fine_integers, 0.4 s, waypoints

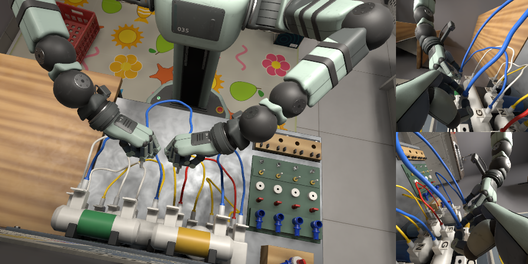R 574 -46 354, 45 24 -86, -2 97 26, 2, tips 13 28 91, 15 49 93, 5 38 53, -8 36 47. L 574 30 355, 44 -23 -87, 0 97 -26, 2, tips 14 -28 90, 15 -47 92, 5 -38 53, -8 -36 47. Base. Camera 755 46 956, -41 2 -91, -17 98 10
57440,-4623,35358,539,26567,3557,225,1319,2821,9067,1512,4857,9256,542,3754,5295,-848,3580,4713,57445,2974,35549,-835,26661,-3458,191,1361,-2807,9032,1527,-4742,9250,500,-3775,5303,-833,-3594,4651,0,0,0

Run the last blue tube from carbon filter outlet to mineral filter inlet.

59357,-4782,34358,570,26578,3491,0,1643,4496,8148,1894,3250,8202,543,3757,5287,-843,3509,4737,59315,3194,34413,-891,26616,-3365,0,1657,-4454,8069,1926,-3134,8149,500,-3783,5306,-831,-3598,4644,46,3,0
